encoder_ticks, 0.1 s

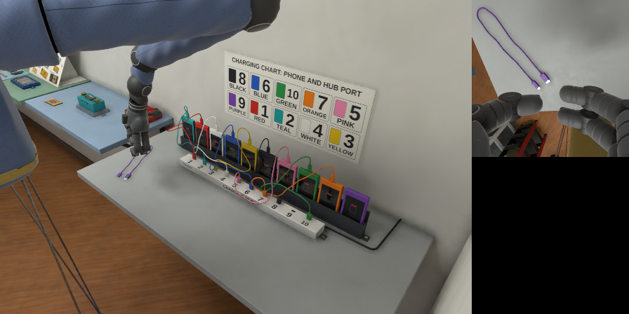R joints 94 19 -120 122 -47 -10 -72, 512 79 1005, -7 27 -96, -20 -95 -25, 18, tips 0 -21 159, 15 20 160, -15 20 161. Torso joints 920. Base. Camera 35 -951 1661, 58 61 -54, 73 -69 1
3115,2265,685,3439,1511,1935,1225,18,0,-21,159,15,20,160,-15,20,161,920,0,0,2048

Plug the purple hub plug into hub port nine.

3124,2174,681,3392,1448,1995,1038,19,0,-21,159,15,20,160,-15,20,160,914,0,0,2048
